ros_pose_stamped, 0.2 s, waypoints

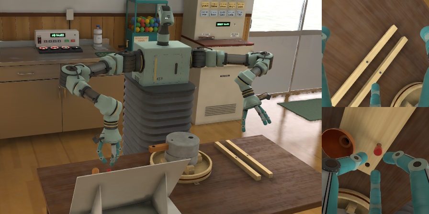R 489 -433 114, 12 -3 -99, -99 2 -12, 30, tips 0 -23 147, 20 12 147, -20 11 147. L 504 336 200, 56 15 -82, 81 -29 50, 142, tips 0 82 146, 71 -41 147, -71 -41 147. Base. Camera 1941 -907 958, -84 40 -36, 41 91 7
right_pose: {position: {x: 0.4891, y: -0.4327, z: 0.1141}, orientation: {x: -0.699, y: 0.713, z: -0.054, w: 0.033}}
right_gripper: {position: 0.0301}
right_thumb: {thumb_x: 0.0000, thumb_y: -0.0232, thumb_z: 0.1469}
right_index: {index_x: 0.0197, index_y: 0.0116, index_z: 0.1469}
right_middle: {middle_x: -0.0199, middle_y: 0.0115, middle_z: 0.1470}
left_pose: {position: {x: 0.5036, y: 0.3356, z: 0.1997}, orientation: {x: 0.754, y: 0.583, z: 0.278, w: 0.117}}
left_gripper: {position: 0.1421}
left_thumb: {thumb_x: 0.0000, thumb_y: 0.0821, thumb_z: 0.1465}
left_index: {index_x: 0.0711, index_y: -0.0410, index_z: 0.1465}
left_middle: {middle_x: -0.0712, middle_y: -0.0411, middle_z: 0.1469}
base: {forward: 0.0000, left: 0.0000, turn_left: 0.000}

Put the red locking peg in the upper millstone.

right_pose: {position: {x: 0.4900, y: -0.4384, z: 0.1108}, orientation: {x: -0.700, y: 0.713, z: -0.036, w: 0.027}}
right_gripper: {position: 0.0298}
right_index: {index_x: 0.0196, index_y: 0.0116, index_z: 0.1470}
right_middle: {middle_x: -0.0199, middle_y: 0.0114, middle_z: 0.1471}
left_pose: {position: {x: 0.5031, y: 0.3358, z: 0.2000}, orientation: {x: 0.754, y: 0.583, z: 0.278, w: 0.117}}
left_thumb: {thumb_x: 0.0000, thumb_y: 0.0811, thumb_z: 0.1468}
left_middle: {middle_x: -0.0714, middle_y: -0.0405, middle_z: 0.1468}
base: {forward: 0.0000, left: -0.0002, turn_left: 0.000}
